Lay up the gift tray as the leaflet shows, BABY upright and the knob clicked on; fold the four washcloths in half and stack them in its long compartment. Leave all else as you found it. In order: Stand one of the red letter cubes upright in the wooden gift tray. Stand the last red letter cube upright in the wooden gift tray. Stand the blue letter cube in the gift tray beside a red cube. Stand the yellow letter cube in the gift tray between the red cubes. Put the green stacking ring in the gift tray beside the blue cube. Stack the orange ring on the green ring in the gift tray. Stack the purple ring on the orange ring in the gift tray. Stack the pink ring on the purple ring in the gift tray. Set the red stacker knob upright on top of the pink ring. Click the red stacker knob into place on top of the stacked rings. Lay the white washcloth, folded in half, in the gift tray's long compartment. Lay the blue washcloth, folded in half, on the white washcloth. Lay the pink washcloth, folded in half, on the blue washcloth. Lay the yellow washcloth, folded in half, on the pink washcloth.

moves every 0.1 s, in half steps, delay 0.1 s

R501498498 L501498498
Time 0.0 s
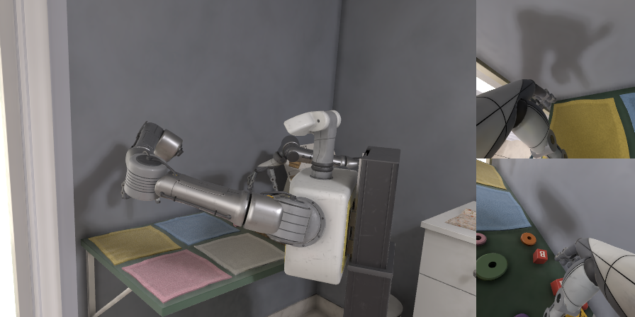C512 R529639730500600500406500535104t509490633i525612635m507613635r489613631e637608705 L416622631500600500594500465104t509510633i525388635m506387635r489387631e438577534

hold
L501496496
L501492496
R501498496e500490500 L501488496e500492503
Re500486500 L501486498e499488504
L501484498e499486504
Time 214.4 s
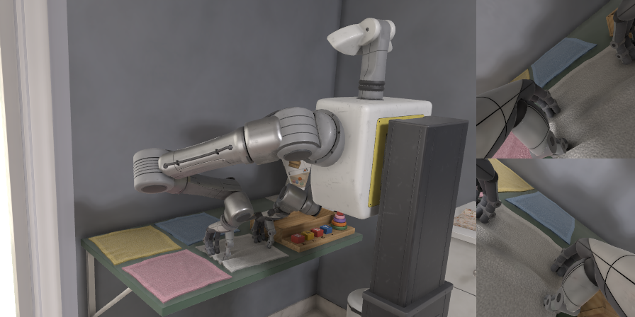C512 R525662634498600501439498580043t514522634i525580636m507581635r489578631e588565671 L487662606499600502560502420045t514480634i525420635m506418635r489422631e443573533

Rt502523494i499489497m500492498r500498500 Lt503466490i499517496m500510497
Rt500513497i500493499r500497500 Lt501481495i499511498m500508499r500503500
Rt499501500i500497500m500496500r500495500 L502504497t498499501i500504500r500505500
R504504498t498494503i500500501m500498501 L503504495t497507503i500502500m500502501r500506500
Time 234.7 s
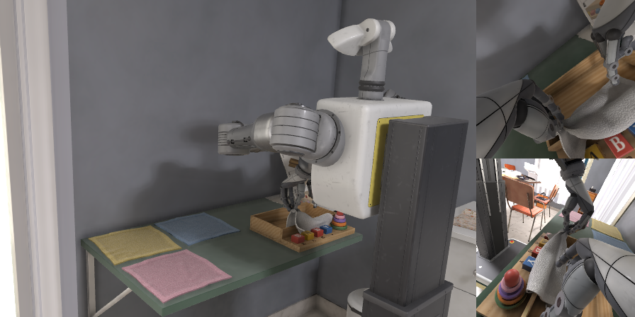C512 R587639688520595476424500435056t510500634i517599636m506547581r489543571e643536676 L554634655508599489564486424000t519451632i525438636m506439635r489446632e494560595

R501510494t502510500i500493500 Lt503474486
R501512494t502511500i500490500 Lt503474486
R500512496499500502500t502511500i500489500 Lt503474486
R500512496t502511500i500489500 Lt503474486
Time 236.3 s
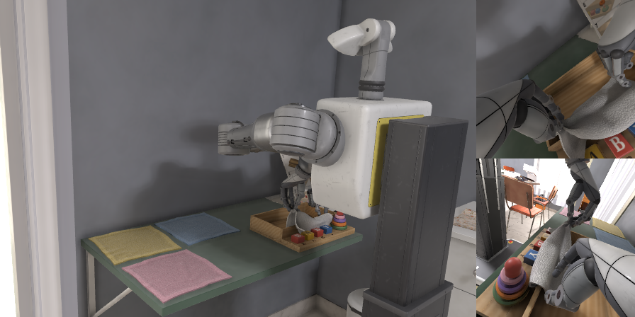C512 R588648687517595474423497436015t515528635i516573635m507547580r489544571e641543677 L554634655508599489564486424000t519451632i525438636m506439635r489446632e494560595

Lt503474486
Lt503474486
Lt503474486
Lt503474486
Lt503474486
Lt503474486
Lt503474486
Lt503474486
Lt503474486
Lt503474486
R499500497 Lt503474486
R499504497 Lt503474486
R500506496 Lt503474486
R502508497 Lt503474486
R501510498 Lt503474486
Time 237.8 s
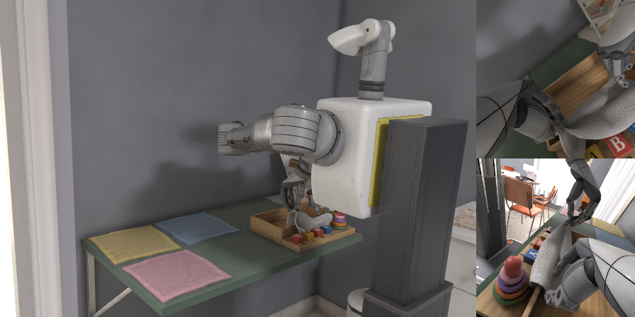C512 R588649687517595474423496436015t515528635i516573635m507547580r489544571e641544677 L554634655508599489564486424000t519451632i525438636m506439635r489446632e494560595

R499510497 Lt503474486
R499508497 Lt503474486
R501508498 Lt503474486
R501510498 Lt503474486
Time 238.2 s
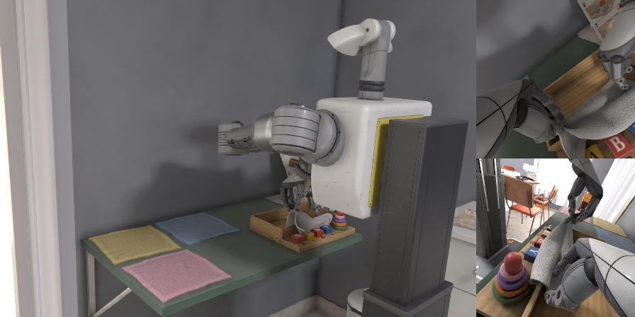C512 R588652687517595474423496436015t515528635i516573635m507547580r489544571e640546677 L554634655508599489564486424000t519451632i525438636m506439635r489446632e494560595

R500510496 Lt503474486
R500510496 Lt503474486
R499510497501502498500 Lt503474486
R501510498 Lt503474486
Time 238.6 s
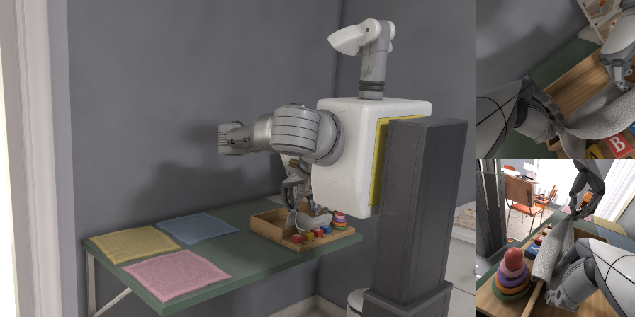C512 R588654687517595474423496436015t515528635i516573635m507547580r489544571e640548677 L554634655508599489564486424000t519451632i525438636m506439635r489446632e494560595

R501508498 Lt503474486
R501508498502500501500 Lt503474486
R499508497 Lt503474486
R500508496 Lt503474486
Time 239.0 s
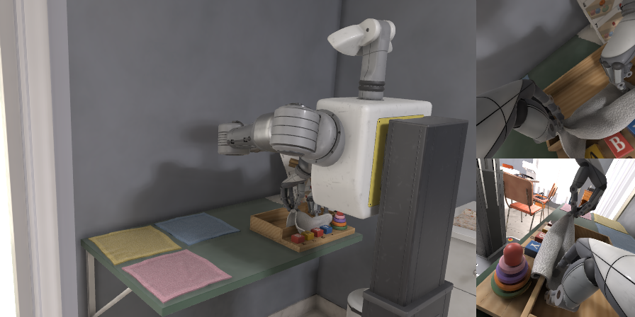C512 R588656688518595474423497437015t515528635i516573635m507547580r489544571e639550677 L554634655508599489564486424000t519451632i525438636m506439635r489446632e494560595

R500508496 Lt503474486
Lt503474486
R499502497 Lt503474486
Lt503474486
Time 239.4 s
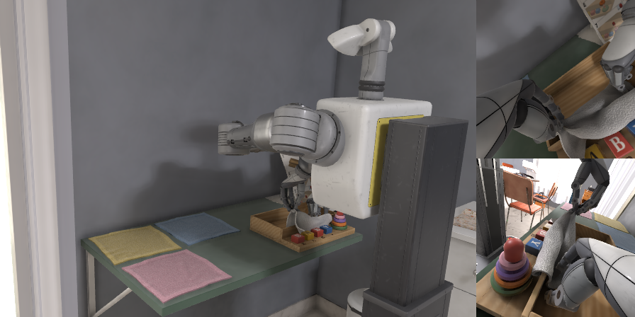C512 R588658687517595474423497437015t515528635i516573635m507547580r489544571e639551677 L554634655508599489564486424000t519451632i525438636m506439635r489446632e494560595

Lt503474486
Lt503474486
Lt503474486
Lt503474486
Lt503474486
R499500497501500498500 Lt503474486
R499502497503498495500 Lt503474486
R499504497506498494500 Lt503474486
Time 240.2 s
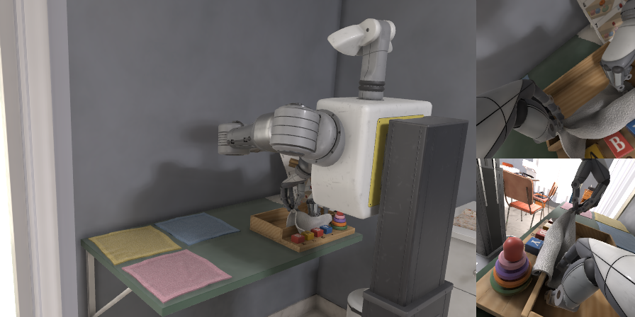C512 R588659688518595474423497437015t515528635i516573635m507547580r489544571e638551677 L554634655508599489564486424000t519451632i525438636m506439635r489446632e494560595

R499504497505498496500 Lt503474486
R500502496504498498500 Lt503474486
Lt503474486
R502502497501500498500 Lt503474486
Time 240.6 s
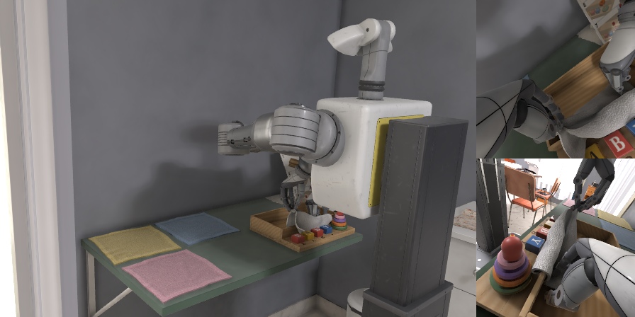C512 R588659688521595478424501435015t515528635i516573635m507547580r489544571e637551677 L554634655508599489564486424000t519451632i525438636m506439635r489446632e494560595

Lt503474486
R502500497 Lt503474486
Ri499500500 Lt503474486
Lt503474486
Lt503474486
R500500500 Lt503474486
R497502501 Lt503474486
R495502504 Lt503474486
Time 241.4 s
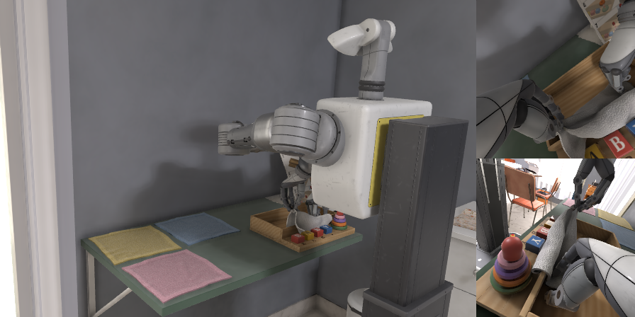C512 R588659688521595477424502435016t515528635i516573635m507547580r489544571e637551677 L554634655508599489564486424000t519451632i525438636m506439635r489446632e494560595

R494500506 Lt503474486
R494500506 Lt503474486
R495500504 Lt503474486
R495500504 Lt503474486
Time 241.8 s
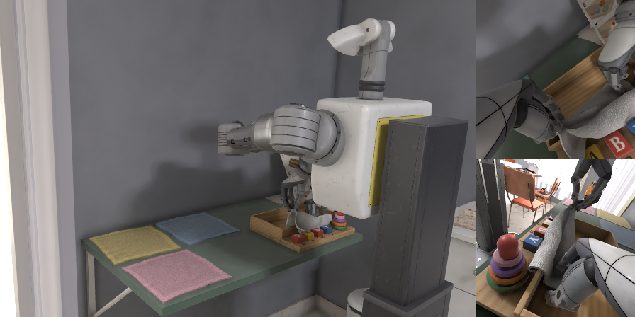C512 R587659689521595477424502435015t515528635i516573635m507547580r489544571e636551677 L554634655508599489564486424000t519451632i525438636m506439635r489446632e494560595

R492500505 Lt503474486
R492502505 Lt503474486
R494500506 Lt503474486
R495500504 Lt503474486
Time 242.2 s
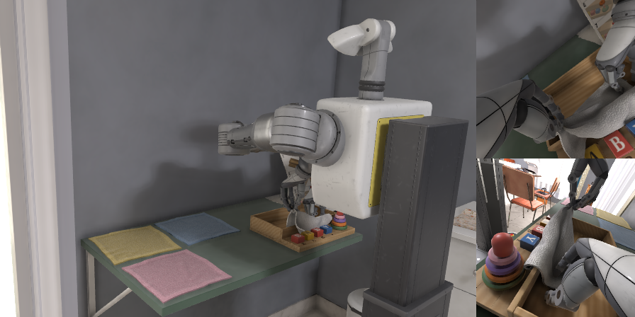C512 R586660690521595477424502435015t515528635i516573635m507547580r489544571e634552677 L554634655508599489564486424000t519451632i525438636m506439635r489446632e494560595

R495500504 Lt503474486
R495500504 Lt503474486
R494500506 Lt503474486
R494502506 Lt503474486
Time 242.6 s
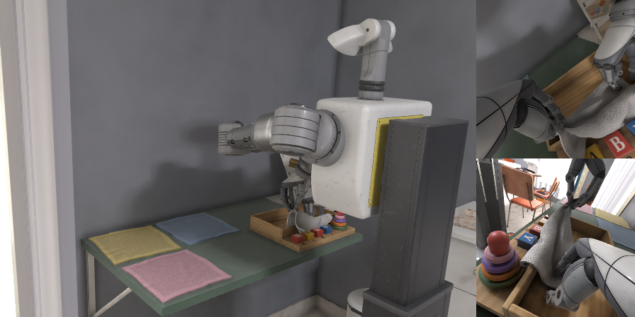C512 R585659692521595477424502435016t515528635i516573635m507547580r489544571e633553677 L554634655508599489564486424000t519451632i525438636m506439635r489446632e494560595

R494502506 Lt503474486
R496500502 Lt503474486
Lt503474486
Lt503474486
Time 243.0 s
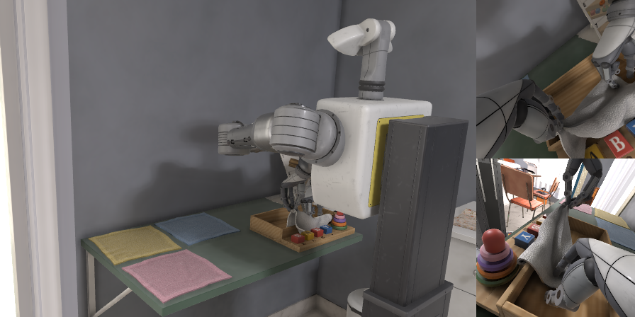C512 R583659693521595477424502435016t515528635i516573635m507547580r489544571e632554678 L554634655508599489564486424000t519451632i525438636m506439635r489446632e494560595

Lt503474486
Lt503474486
Ri500499500 Lt503474486
R499500502 L498498499t503474486
R495500504 L496500502t503474486
R494500506 L495502504t503474486
R493500507 L494502506t503474486
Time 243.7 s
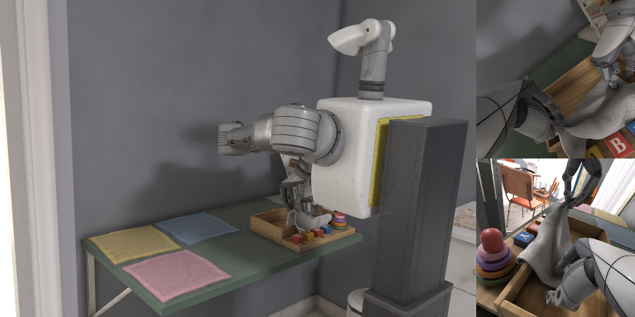C512 R583659694521595477424502435016t515528635i517573636m507547580r489544571e631554678 L554635655508599489564486424000t519451632i525438636m506439635r489446632e494560595

R493500507 L494502506t503474486
R491500506 L496502507t503474486
R491500506 L497502505t503474486
R491500506 L497502505t503474486
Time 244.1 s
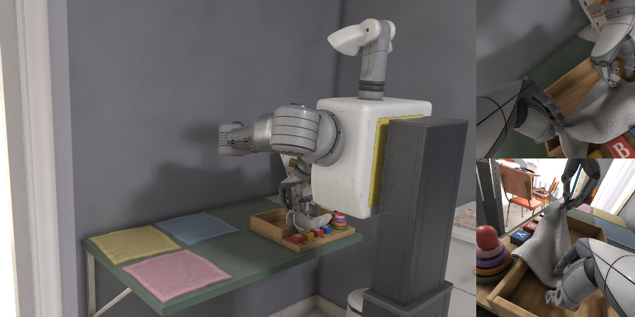C512 R581659696521595477424502435015t515528635i517573635m507547580r489544571e629555678 L553636657508599489564486424000t519451632i525438636m506439635r489446632e495561595

R493500507i499500500 L494502506t503474486
R494500506 L494502506t503474486
R492500505 L494502506t503474486
R491500506 L496502507t503474486
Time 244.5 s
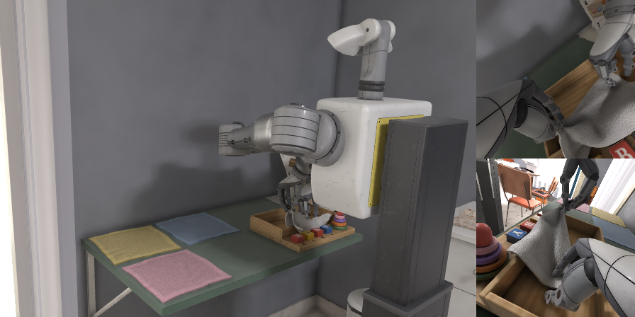C512 R580659698521595477424502435015t515528635i516572635m507547580r489544571e627557678 L552636659508599489564486424000t519451632i525438636m506439635r489446632e495561595

R494500506i499501500 Lt503474486
R497500501 Lt503474486
L499498497t503474486
Lt503474486
Lt503474486
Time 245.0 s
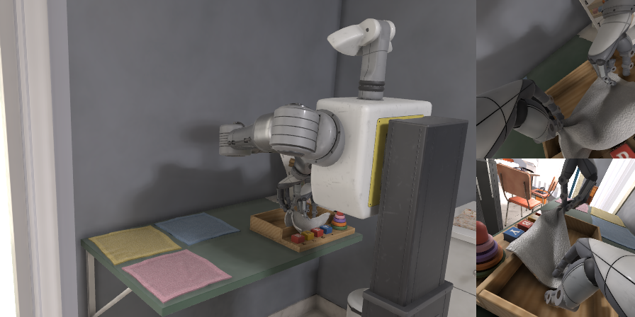C512 R578660699521595477424502435015t515528635i516572635m507547580r489544571e625558678 L552637660508599489564486424000t519451632i525438636m506439635r489446632e495561595

Ri499502501 Lt503474486
Lt503474486
L498498496t503474486
Lt503474486
Ri499503500 Lt503474486
Lt503474486
Lt503474486
Lt503474486
R500496496 Lt503474486
R500492496502500501500 L501500498t503474486
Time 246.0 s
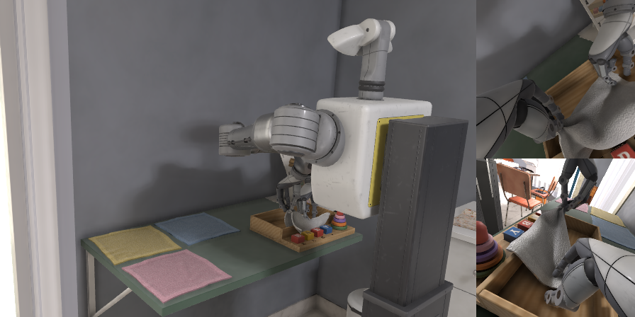C512 R579659699521595478424502435015t515528635i516572635m507547580r489544571e625558678 L551637660508599489564486424000t519451632i525438636m506439635r489446632e495561595

R500488496502500504500i500503500 L500500500t503474486
R503482495504500505500 L500500500t503474486
R505476491505500508500i501500500 L500500500t503474486
R507474488505502508500i500498500 L502500501t503474486
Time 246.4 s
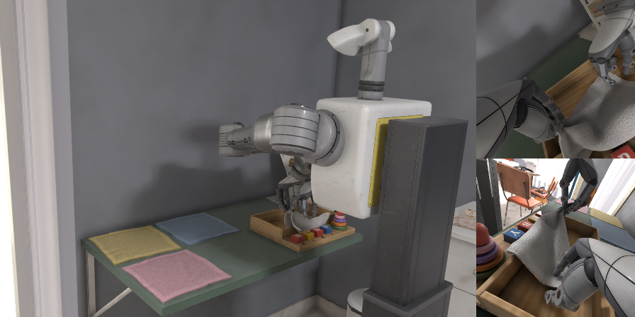C512 R579658699519596479424501435016t515528635i516575635m507547580r489544571e628555678 L551637660508599489564486424000t519451632i525438636m506439635r489446632e495561595

R509476485505502510500 L502502501t503474486
R513482480506502513500 L500502500t503474486
R515494476506500513500 L500502500t503474486
R514504478504500512500 L500502500t503474486
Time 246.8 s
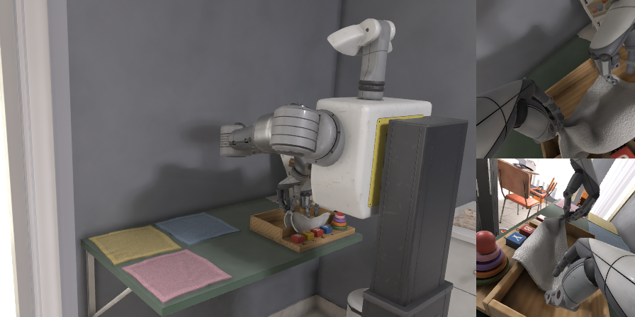C512 R580654697512598483423499436016t515528635i516574636m507547580r489544571e636550677 L551638661508599489564486424000t519451632i525438636m506439635r489446632e496562595

R509512482504500509500 Lt503474486
R506518487 L498500499t503474486
R502516492502500504500 L498500499t503474486
R501514494 L498500499t503474486
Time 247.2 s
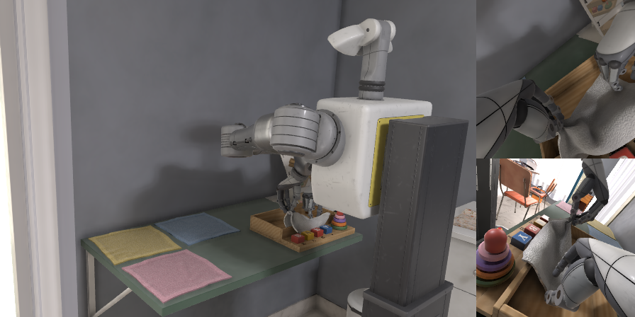C512 R582656694506599486423496436016t515528635i516574636m507547580r489544571e641550676 L552639662508599489564486424000t519451632i525438636m506439635r489446632e496562595

R500510496 Lt503474486
R499506497 Lt503474486
Lt503474486
Lt503474486
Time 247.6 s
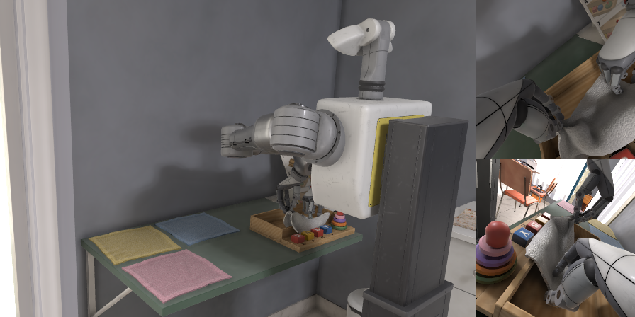C512 R582659693505599486423495436016t515528635i516574636m507547580r489544571e641552676 L551639662508599489564486424000t519451632i525438636m506439635r489446632e496562595

Lt503474486
Lt503474486
Lt503474486
R499500497 Lt503474486
R499502497 Lt503474486
R500504496 Lt503474486
R500502496 Lt503474486
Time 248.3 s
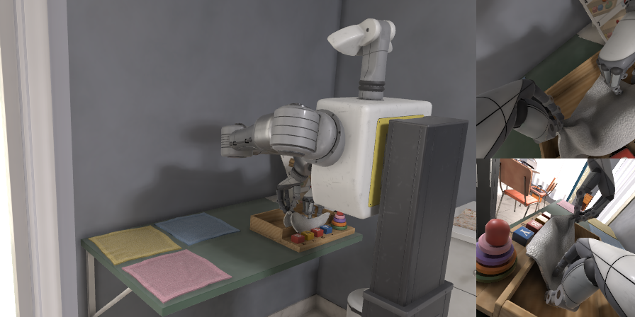C512 R582660693505599486423495436016t515528635i516574636m507547580r489544571e641553676 L551639662508599489564486424000t519451632i525438636m506439635r489446632e496562595

R499502497 Lt503474486
R499504497 Lt503474486
Lt503474486
Rt500501500i500498500 Lt503474486
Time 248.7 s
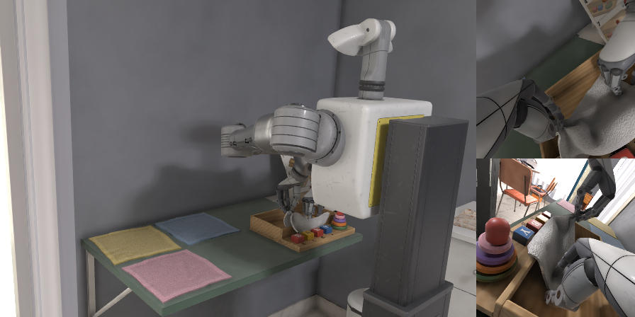C512 R582660693505599486423495436015t515528635i516573636m507547580r489544571e641553676 L551639662508599489564486424000t519451632i525438636m506439635r489446632e496562595

Rt500505499i500496499 Lt503474486
Rt501509498i501492498m500500498r500500498 Lt503474486
Rt502515496i502487496m500500496r500500497 Lt503474486
R500500496t501517495i502485496r500500497 Lt503474486
Rt500512497m500500497r500500497 L499498497t503474486
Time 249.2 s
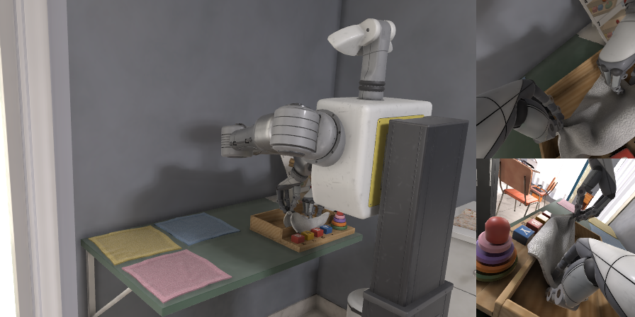C512 R582660693505599487423495436008t516533634i517568634m507547579r489544570e641553676 L551639662508599489564486424000t519451632i525438636m506439635r489446632e497562595

R502498497t499504499i500496499m500500497r500500497 Lt503474486
R501502498t499500501i500500501m500500497r500500497 Lt503474486
R499502497t499499501i500501501m500500497r500500497 Lt503474486
R499502497t499499501m500500497r500501497 Lt503474486
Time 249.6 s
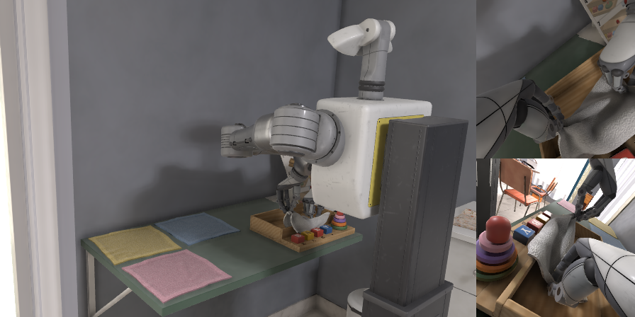C512 R582661693505599486423495436000t517541632i518561633m507547574r489544566e641554676 L551639662508599489564486424000t519451632i525438636m506439635r489446632e497562595

Rt500502500i500499500m500500497r500501497 Lt503474486
Rt500504499i500497499m500501497 Lt503474486
Rt500506498i500494498r500501498 Lt503474486
Rt500508497i501492498m500501498 Lt503474486
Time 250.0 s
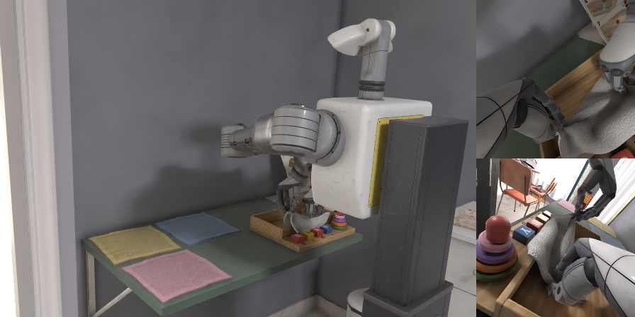C512 R582661693505599486423495436000t517541633i518561633m507548570r489545562e641554676 L551639662508599489564486424000t519451632i525438636m506439635r489446632e497562595

Rt500510497i501491497r500501499 Lt503474486
Rt501511497i502490497m500501499 Lt503474486
R501502498t501512496 Lt503474486
Rt501512496i502490496 Lt503474486
Rt501512496i502489496 Lt503474486
R500502496500500500500t500512496i501489496 Lt503474486
Rt500512496 Lt503474486
Rt501512496 Lt503474486
Rt501512496 Lt503474486
Rt501512496i502489496 Lt503474486
Rt501512496 Lt503474486
Rt501512496 Lt503474486
Rt501512496 Lt503474486
Rt501512496 Lt503474486
Rt501512496 Lt503474486
R502500497t501512496 Lt503474486
R500496496t501512496 Lt503474486
R500490496t501512496 L499496497t503474486
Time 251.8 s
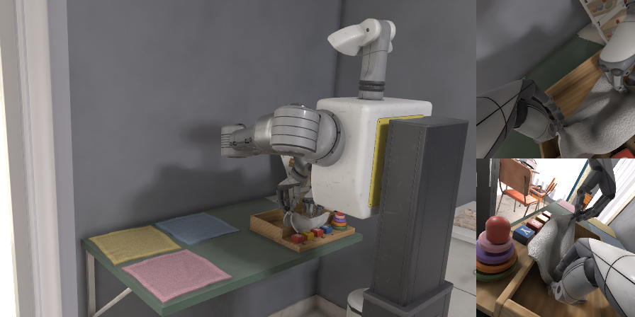C512 R582661693505599486423495436000t517542633i518560634m507549568r489546561e641554676 L551639662508599489564486424000t519451632i525438636m506439635r489446632e497562595

R500480496501500498500t501513496i502488496 L500494496t503474486
R500472496t500507498i501493498r500501499 L499492495t503474486
R500464496t500503499i500497499 L499490495t503474486
R500458493501500498500t500504499i500496499 L499490495t503474486
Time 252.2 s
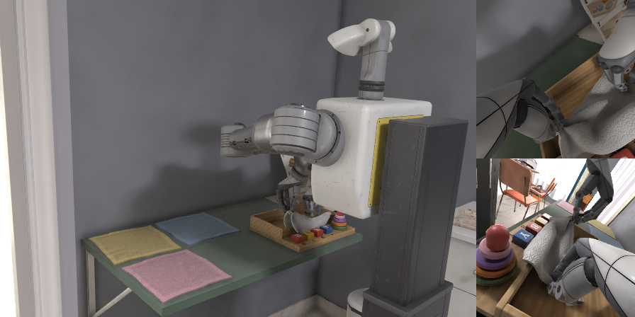C512 R582657693506599486423496436000t517542633i518561634m507549568r489547560e642551676 L551638662508599489564486424000t519451632i525438636m506439635r489446632e496562595

R501454494t500504499r500499501 L500488493t503474486
R502456492503500499500t500505499 L500488493501500498500t503474486
R504456493t500505499m500500501 L500486493t503474486
R505456491503500499500 L500486493t503474486
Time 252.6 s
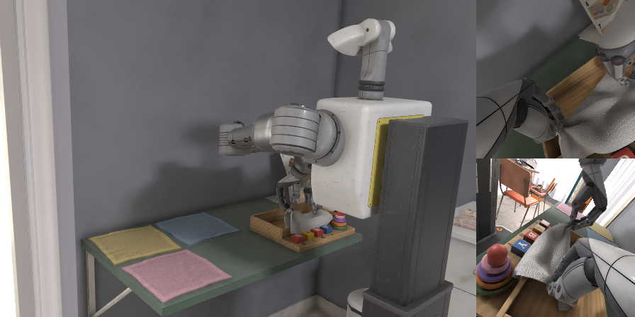C512 R583648692506599488423497436000t517541634i518561634m507549568r489546561e645544676 L551636661509599490564486424000t519451632i525438636m506439635r489446632e495560595

R508456491t500505498i501495499 L500484493t503474486
R508458491503498499500t500505498 L500484493t503474486
R509458489t500506498 L501482491t503474486
R509458489503500499500t500506498 L501480491t503474486
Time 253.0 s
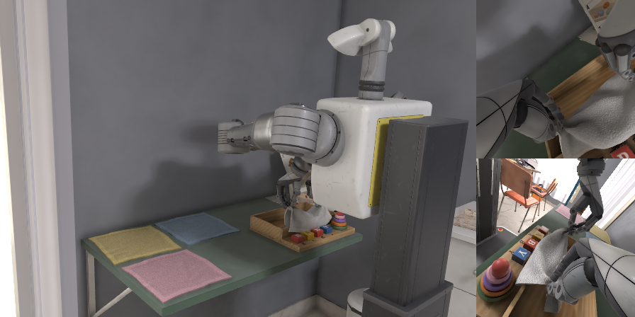C512 R584640691507599490424499435000t517541634i518560635m507549569r489546561e650537674 L551633660509599490564486424000t519451632i525438636m506439635r489446632e494559595

R510458487t500506498 L502480489t503474486
R512458488503500499500t500506498i500495498 L505480489t503474486
R512460488502500501500t500506498 L506482487t503474486
R512464488502500501500t500506498 L506482487t503474486
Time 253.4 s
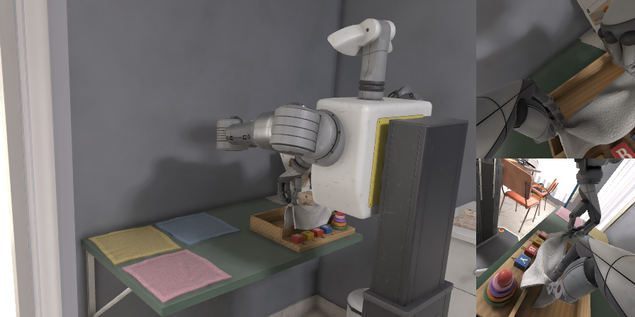C512 R586632689507599492423500436000t517541634i518560635m507549569r489546561e654531672 L552630659509599490564486424000t519451632i525438636m506439635r489446632e493557595

R510470487e511480493 L505484489t503474486
R509476489e505482496 L504486490t503474486
R505480491502500501500 L502488492t503474486e503506499
R504486493 L501492494t503474486e503508499
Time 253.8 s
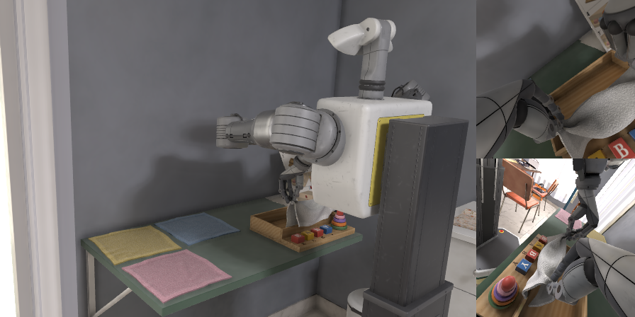C512 R588626687506600493423500436000t517541634i518560634m507549569r489546561e658526670 L553627657509599490564486424000t519451632i525438636m506439635r489446632e493555595

L501496494t503474486e500502500
Lt503474486e503500502
Lt503474486
Lt503474486
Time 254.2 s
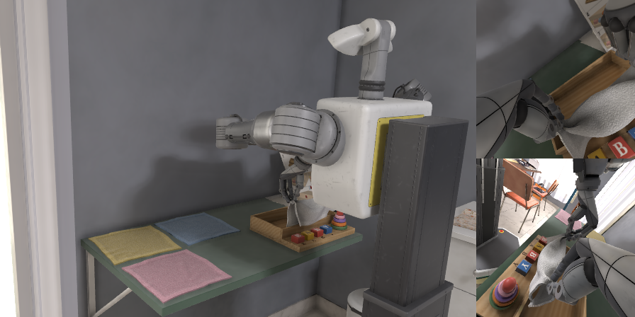C512 R589625687506600493423500436000t517541634i518560634m507549569r489546561e659525669 L553626656509599490564486424000t519451632i525438636m506439635r489446632e492555595

R500496496 Lt503474486
Lt503474486
Lt503474486
Lt503474486
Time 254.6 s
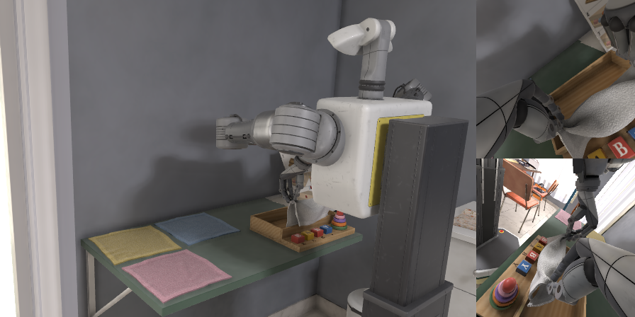C512 R589625687506600493423500436000t517541634i518560634m507549569r489546561e660525669 L553626656509599489564486424000t519451632i525438636m506439635r489446632e492555595

Lt503474486
Lt503474486
Lt503474486
R499500497 L499500497t503474486
R499502497 L500504496t503474486
R499506497 L502510497t503474486
R499510497 L502516497t503474486
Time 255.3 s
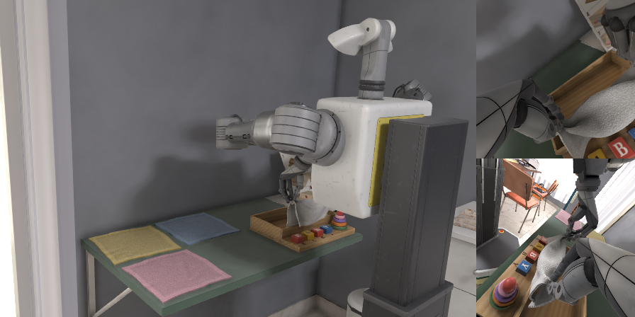C512 R589625687506600493423500436000t517541634i518560634m507549569r489546561e659525669 L553627656509599489564486424000t519451632i525438636m506439635r489446632e492556595

R498514499500498500500 L499522497t503474486
R496518502 L498526499502502501500t503474486
R492520505502500501500 L496528502t503474486
R488522509 L492528505503500502500t503474486
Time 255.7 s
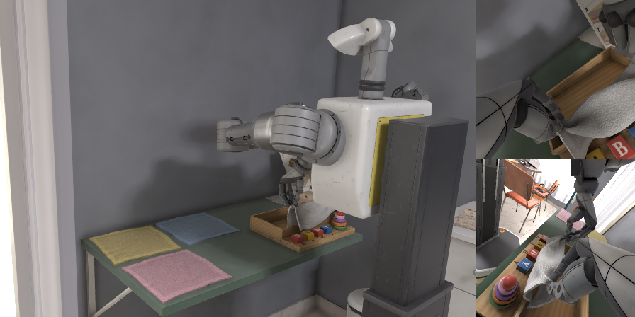C512 R588628688506600493424500435000t517541634i518560634m507549569r489546561e658527670 L553631656509599490563486424000t519451632i525438636m506439635r489446632e493558595

R485520512503500502500 L490522508503500502500t503474486
R483518516 L487518511505500503500t503474486
R484516518 L484516514504500505500t503474486
R482514517503500502500 L484514514504500505500t503474486
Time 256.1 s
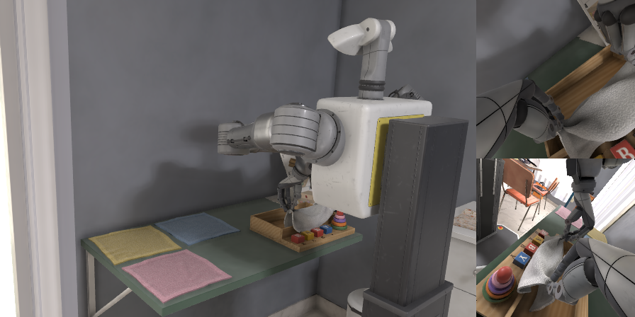C512 R586633690505600494424500435000t517541634i518560634m507549569r489546561e654531672 L552636658507599491563488423000t519451632i525438636m506439635r489446632e494560595

R482514517 L486512515505500503500t503474486
R483516516503500502500 L484514514507500504500t503474486
R483516516503500502500 L484514514507500504500t503474486
R483516516 L484514514505500503500t503474486
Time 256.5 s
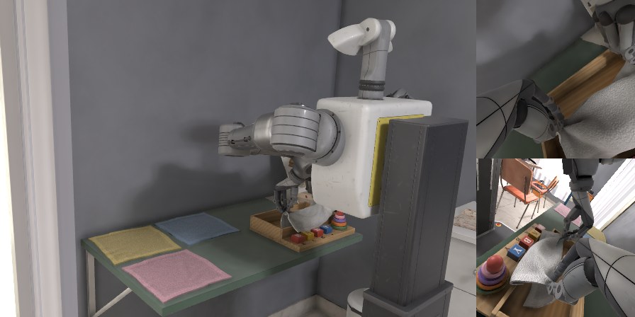C512 R582637695504600496424500435000t517541634i518560634m507549569r489546561e650535674 L548640662504600495563493423000t519451632i525438636m506439635r489446632e495561595

R482518517503500502500 L486514515505500503500t503474486
R483518516503500502500 L486516515507500504500t503474486
R483518516503500502500 L484516514506500506500t503474486
R485518517503500502500 L484516514506500506500t503474486e508516498
